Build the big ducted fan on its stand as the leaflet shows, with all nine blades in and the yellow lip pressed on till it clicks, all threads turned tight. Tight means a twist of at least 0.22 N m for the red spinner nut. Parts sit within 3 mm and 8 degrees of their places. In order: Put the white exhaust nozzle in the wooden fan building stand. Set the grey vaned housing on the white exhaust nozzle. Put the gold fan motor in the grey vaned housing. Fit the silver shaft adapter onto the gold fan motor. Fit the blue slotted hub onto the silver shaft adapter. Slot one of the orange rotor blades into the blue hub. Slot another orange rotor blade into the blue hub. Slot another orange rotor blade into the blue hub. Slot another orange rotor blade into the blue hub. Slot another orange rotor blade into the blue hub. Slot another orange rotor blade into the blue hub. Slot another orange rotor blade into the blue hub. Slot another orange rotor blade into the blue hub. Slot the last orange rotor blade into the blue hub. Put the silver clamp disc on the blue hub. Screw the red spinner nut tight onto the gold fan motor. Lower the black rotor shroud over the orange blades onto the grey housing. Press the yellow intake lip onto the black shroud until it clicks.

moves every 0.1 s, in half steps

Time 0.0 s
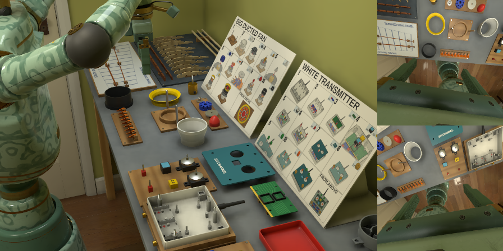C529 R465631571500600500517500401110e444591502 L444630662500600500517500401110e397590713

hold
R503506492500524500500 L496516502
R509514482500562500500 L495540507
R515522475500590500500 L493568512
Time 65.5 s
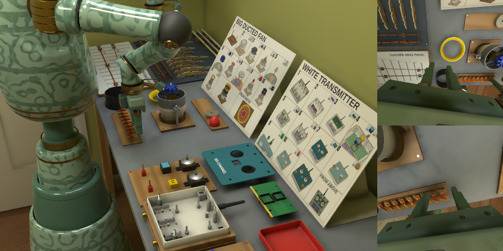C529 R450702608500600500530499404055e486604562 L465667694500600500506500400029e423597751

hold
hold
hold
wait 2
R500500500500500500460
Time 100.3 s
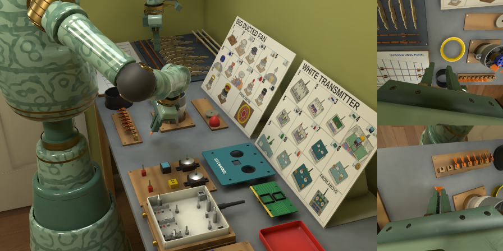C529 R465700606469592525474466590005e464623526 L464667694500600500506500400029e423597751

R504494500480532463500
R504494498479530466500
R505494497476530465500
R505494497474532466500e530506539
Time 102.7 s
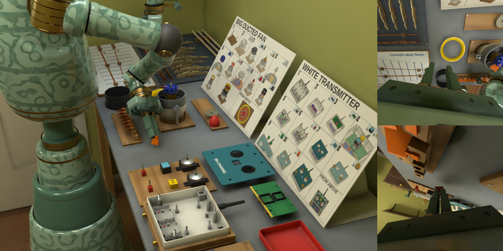C529 R465705600528562427564545563005e479623594 L465667694500600500506500400029e423597751

hold
hold
hold
R498500501500500500510
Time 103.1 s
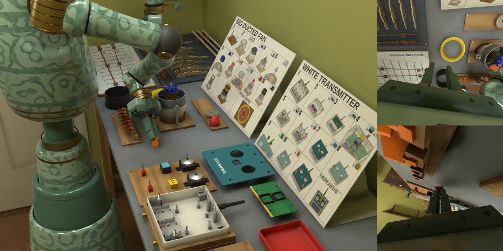C529 R465706600528562427563545563005e479624594 L465667694500600500506500400029e423597751

R498500501500500500507
hold
R500498500
R498494505
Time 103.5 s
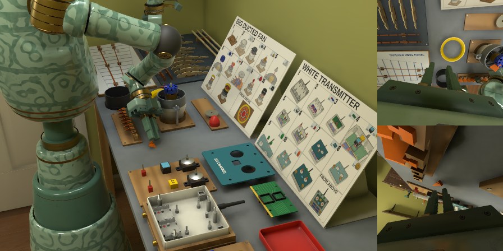C529 R465706600528562427563545563012e479624594 L465667694500600500506500400029e423597751

R494484512
R486474518
R474468519
R468470518
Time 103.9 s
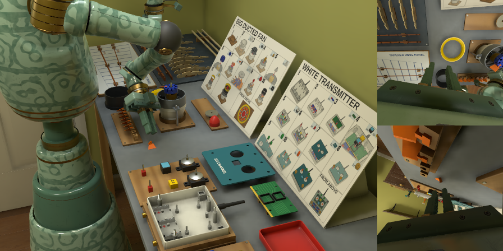C529 R462702604528563427563545563012e479621597 L465667694500600500506500400029e423597751

R471474514
R479484508
R490492503
hold
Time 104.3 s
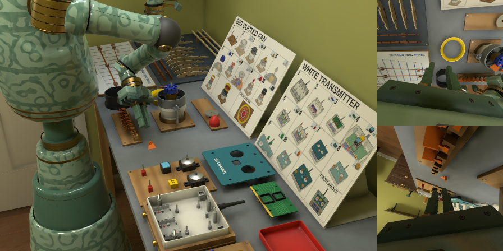C529 R457698606528563427563545563012e478620600 L464667694500600500506500400029e423597751

hold
hold
hold
R500476500500500500533
R500456500501502502500e514458502
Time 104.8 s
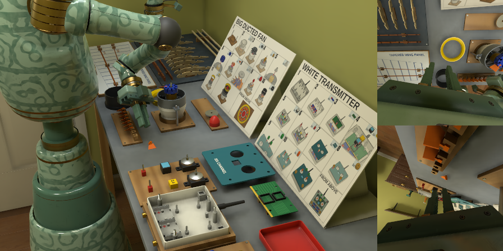C529 R457696606528562427563545563018e479619600 L465667694500600500506500400029e423597751

R503460496511514513500e524458466
R505480491521526525500e529480417
R507500488530538534500
R507512488537546540500
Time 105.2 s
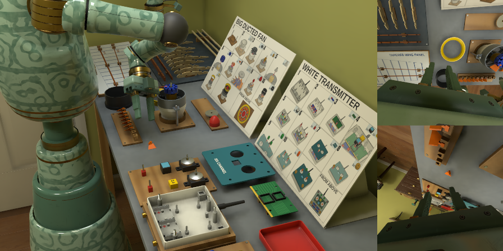C529 R458691605505575434566547558045e484614585 L464667694500600499506499400029e423597751

R511518490542548542500
R510520493544548541500
R511520495547548537500
R513522496548548535500
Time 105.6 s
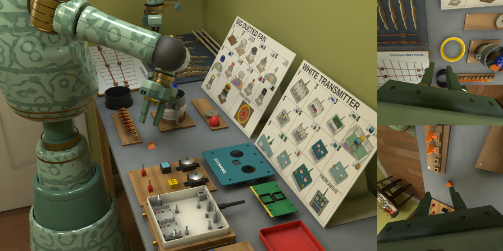C529 R461695603462586466570551549045e481619555 L465667694500600499506499400029e422597751

R515528495545544529500
R514534497540538523500
R506538499524524513500
R500538500509510505500
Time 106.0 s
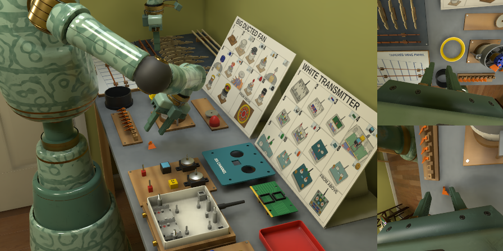C529 R464701603443582501574551544045e472626540 L465667694500600500506500400029e423597751

R498524501
hold
hold
R499500498
hold
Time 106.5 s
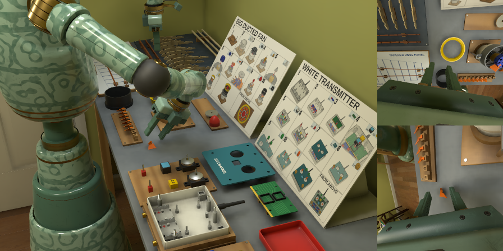C529 R464705603443582502574551544045e472627541 L465667694500600500506500400029e423597751

hold
R498500501
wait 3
R498502501500500500464
R497506499500502500500
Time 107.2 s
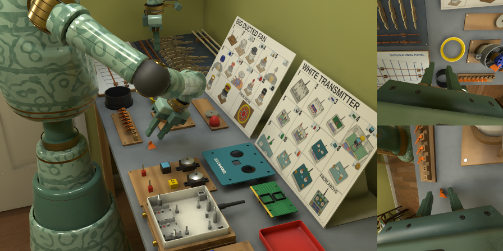C529 R463705603443582502574551544022e472628541 L465667694500600500506500400029e423597751

R496508500
R496510500500504500500
R496510500
R493510499502502499500
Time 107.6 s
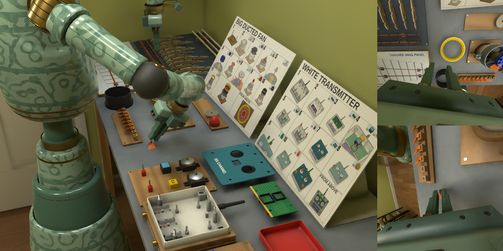C529 R463707603443582503575551542009e471629541 L465667694500600500506500400029e423597751

R493510499
R493508499
R496506500
hold
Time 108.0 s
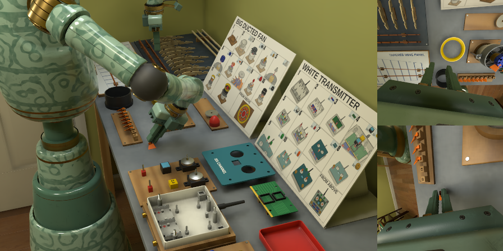C529 R462709603443582504575550542009e470630540 L465667694500600500506500400029e423597751

hold
R498500501500500500503
R498500501500500500503
R500500500500500500495
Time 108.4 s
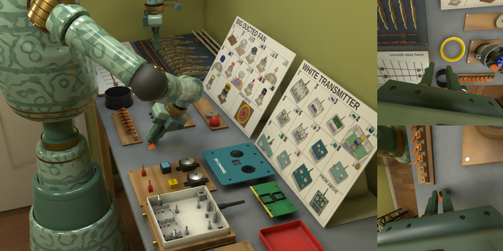C529 R461709603443582504575550542009e470630540 L465667694500600500506500400029e423597751

hold
hold
R498484501
R498458501499500498497
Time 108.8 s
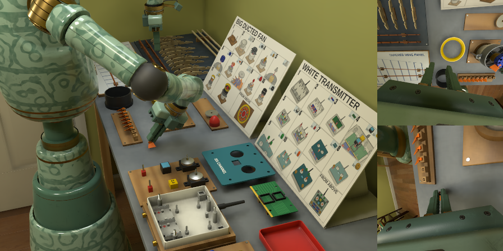C529 R461707603443582504575550542005e470629540 L465667694500600500506500400029e423597751

R502440504498480496500
R506432508499446494500
R510432515503416492507
R513438518505400491500
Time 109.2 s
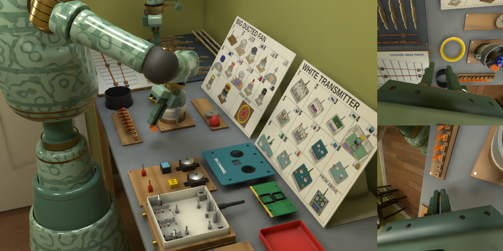C529 R463693605451585482553545571005e477621546 L465667694500600500506500400029e423597751

R516444519506394490500
R517446521508392489500
R518446524509394491500
R520448528511396495500
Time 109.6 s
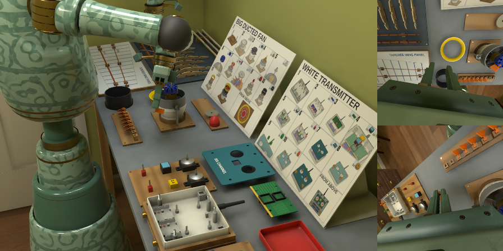C529 R467682610482590461488538592005e486607563 L465667694500600500506500400029e423597751

R519450531512394497500
R518452532513394500500
R516456532514394502500
R515464535513396505500
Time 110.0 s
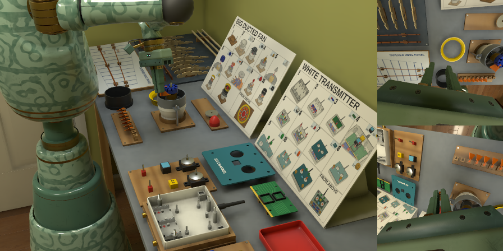C529 R470672617511594468425529560005e488592572 L464667694500600500506500400029e423597751

R511472537513396509500
R511478537512396510500
R509482538511396513500
R507488537507396514500
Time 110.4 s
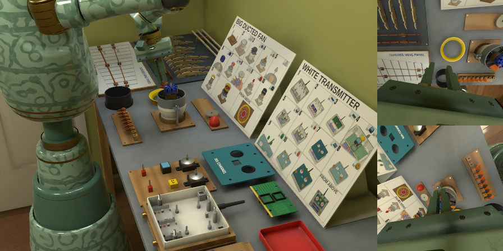C529 R473668625521597489402520491005e487583572 L464667694500600500506500400029e423597751

R504490536505396515500
R504492536503394514500
R503492534501394515500
R502492532498396514500
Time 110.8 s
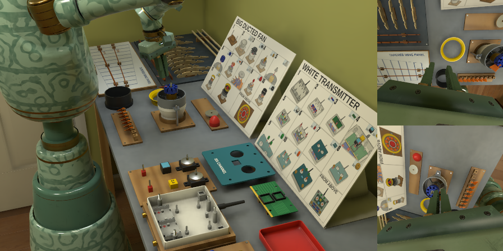C529 R473666632513599504435511424005e486578569 L465667694500600500506500400029e423597751

R501490530495394513500
R501492530491394513500
R503496530490394512500
R504502527488398508500
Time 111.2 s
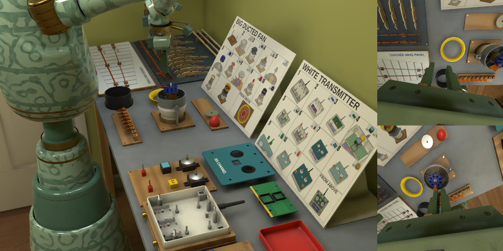C529 R474665639501600503507503400005e486575574 L465667694500600500506500400029e423597751

R502518519491422504500
R502538508495456503500
R501550502498480501500
R500548500
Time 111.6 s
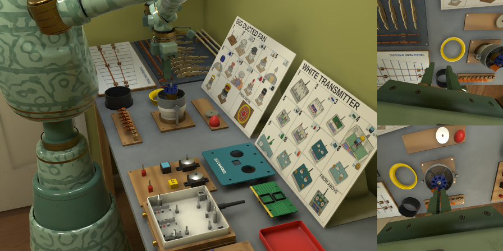C529 R474674641499600499536499407005e486578581 L465667694500600500506500400029e423597751

R497534499
hold
hold
hold
hold
